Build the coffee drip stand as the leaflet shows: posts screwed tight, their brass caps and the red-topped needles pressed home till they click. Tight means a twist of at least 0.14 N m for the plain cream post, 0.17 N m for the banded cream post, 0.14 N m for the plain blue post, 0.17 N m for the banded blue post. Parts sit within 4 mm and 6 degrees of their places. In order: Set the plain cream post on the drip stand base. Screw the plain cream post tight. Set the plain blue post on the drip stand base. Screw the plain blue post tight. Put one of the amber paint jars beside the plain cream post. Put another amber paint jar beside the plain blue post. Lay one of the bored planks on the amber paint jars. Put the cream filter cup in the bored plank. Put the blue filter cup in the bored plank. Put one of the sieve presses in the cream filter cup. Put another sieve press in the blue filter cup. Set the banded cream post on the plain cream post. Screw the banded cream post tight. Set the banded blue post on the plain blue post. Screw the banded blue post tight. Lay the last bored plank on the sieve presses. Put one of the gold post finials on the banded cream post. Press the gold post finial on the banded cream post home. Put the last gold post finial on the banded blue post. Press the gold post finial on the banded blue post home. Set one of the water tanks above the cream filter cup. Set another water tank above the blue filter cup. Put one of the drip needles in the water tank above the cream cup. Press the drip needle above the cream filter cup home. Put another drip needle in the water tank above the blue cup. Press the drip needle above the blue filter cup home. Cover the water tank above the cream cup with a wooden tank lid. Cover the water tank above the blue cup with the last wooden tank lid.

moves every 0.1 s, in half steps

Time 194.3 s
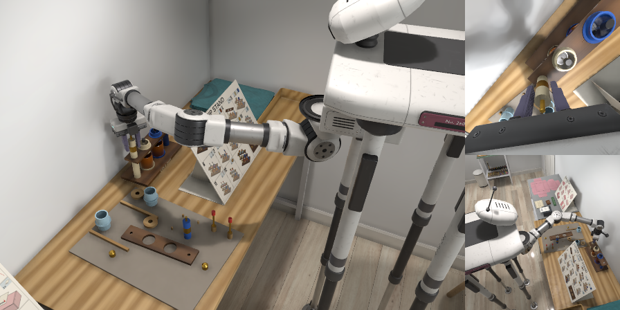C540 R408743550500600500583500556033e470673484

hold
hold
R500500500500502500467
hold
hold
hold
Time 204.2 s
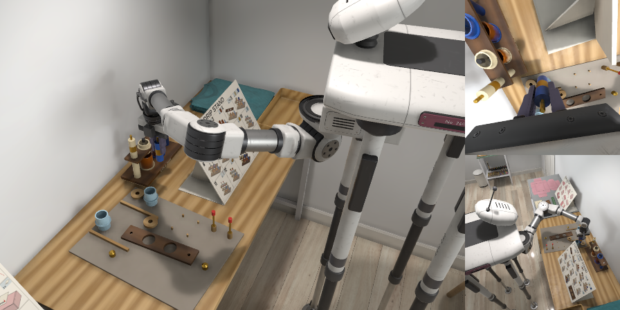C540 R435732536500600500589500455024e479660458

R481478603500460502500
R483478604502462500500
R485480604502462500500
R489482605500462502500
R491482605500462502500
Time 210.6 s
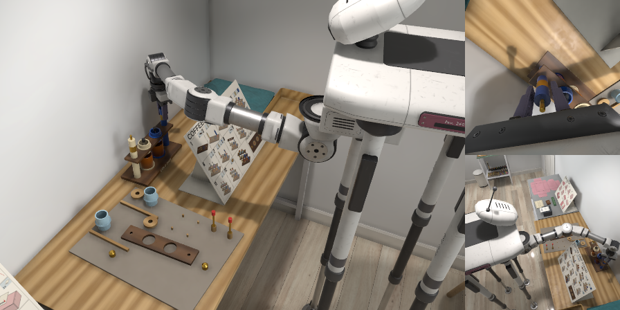C540 R430742600500600501550500414033e474676520

R500500500500382500500
R500500500500380500500
R500500502500380500500
R500500500500386500500
R500500500500406500500
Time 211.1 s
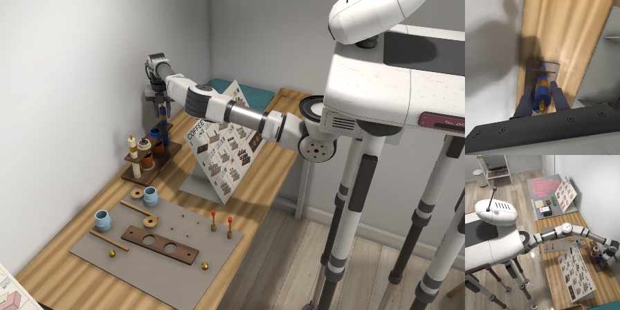C540 R430742600500600501600500509033e474675521

R500500500500430500467
R500500500500460500500
hold
hold
hold
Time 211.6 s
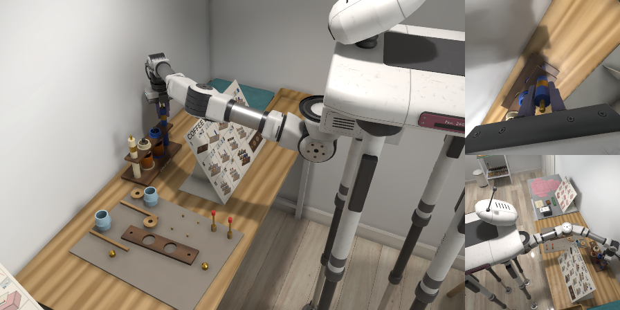C540 R430742600500600501591500541024e474674521

hold
R500500500500504500500
R500500500500522500500
R500502500500548500500
R500502500500580500500
R500502500500604500500
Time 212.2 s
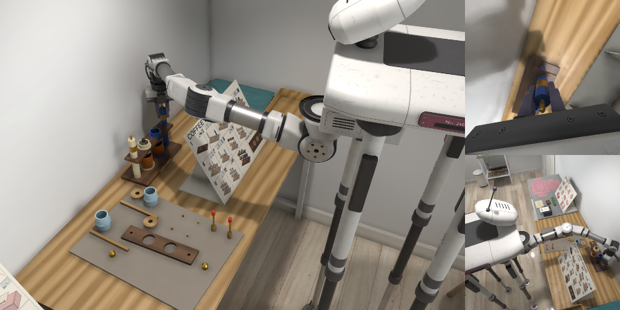C540 R430742600500600501598500520023e474675521

R500502500500616500500
R500502500500618500500e500504498
R500502500500618500500
R500502500500618500500
R500502500500618500500
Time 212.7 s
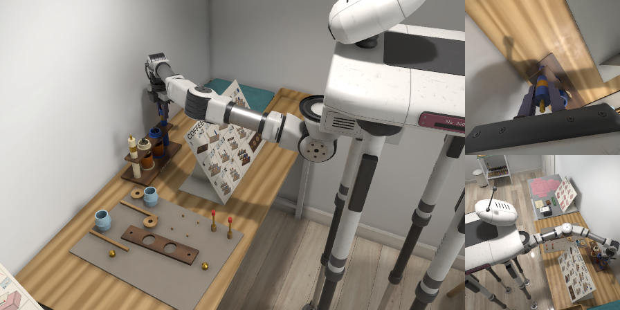C540 R430743600500600500562501421023e473676520

R500502500500618500500
R500502500500620500500
R500502500500620500500
R500502500502618500500
R500502500502614500500
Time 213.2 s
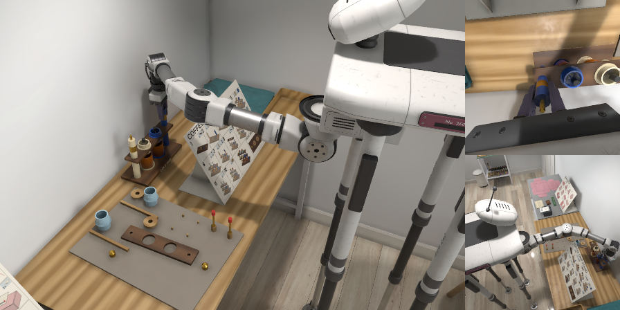C540 R430743600500600500464500407023e473678520

R500500500500596500500
R500500500500572500500
R500500500502540500500
hold
hold
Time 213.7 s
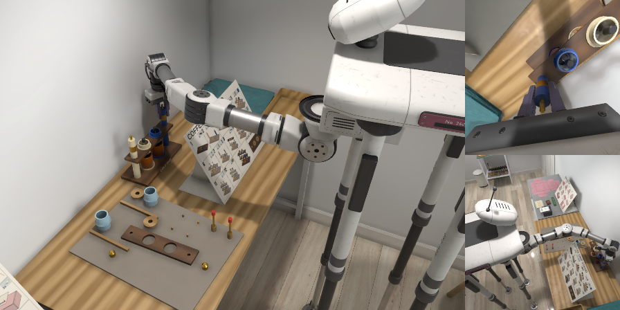C540 R430743600500600500421500438023e473679520

hold
R500500502500500500510
R500500500500500500509
hold
hold
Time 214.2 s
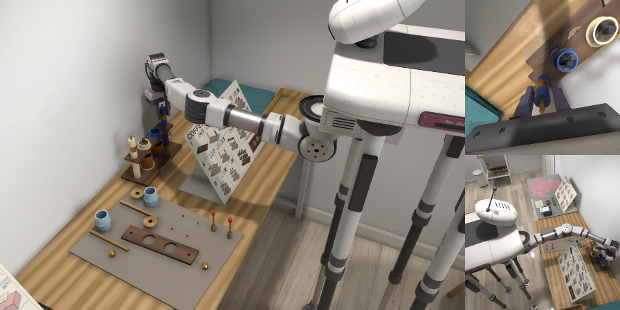C540 R430743600500600500421500438033e473679520

R500500502502488500500
R500500502500466500500
R500500500500436500500
R500500500500406500500
R500500498500388500500
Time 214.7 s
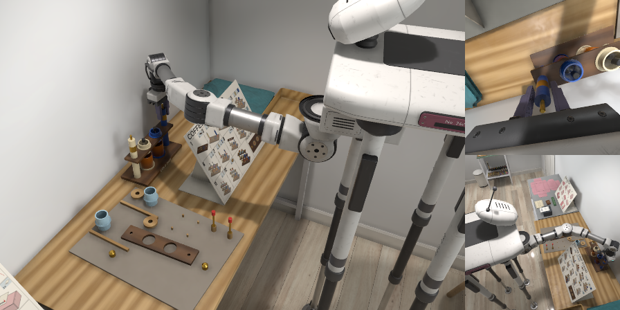C540 R430743600500600501461501408032e473679520

R500500500500382500500
R500498500500382500500e501488504
R500498500500382500500
R500498500500382500500
R500502500500382498500
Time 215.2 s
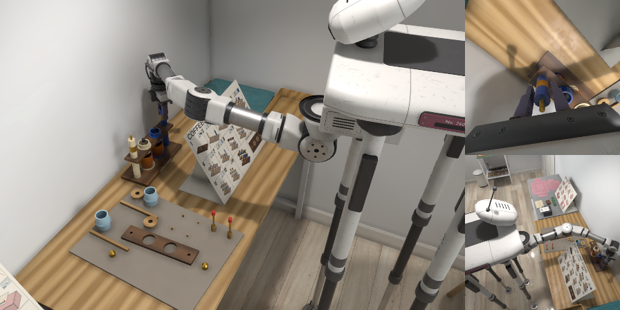C540 R430742600500600500559501419032e473677520

R500502500501382498500
R500500500500380500500
R500498500500380500500
R500498502500382500500
R500502500500394500500
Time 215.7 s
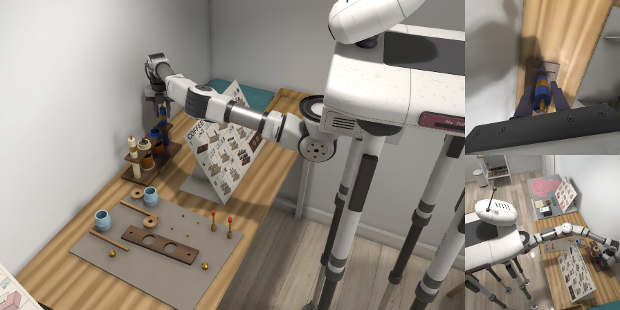C540 R430742600500600501600500499032e474675521

R500502500500416500500
R500500500500446500467
R500500500500474500500
R500500500
hold
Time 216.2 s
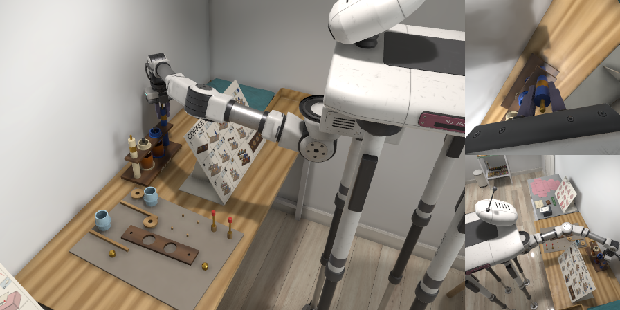C540 R430743600500600501591500541025e474674521

hold
hold
R500500500500514500500
R500502500500536500500
R500502500500564500500
